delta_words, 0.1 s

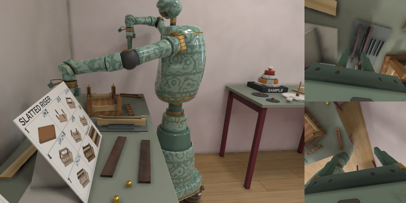R -179 114 1758, 0 100 1, 1 -1 100, 110. L -388 378 981, 0 100 -1, -6 1 100, 36. Base. Camera 485, 1 31 95, 100 -4 0

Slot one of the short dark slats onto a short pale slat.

R right 0 L down 1 tipaway 0 B500500500
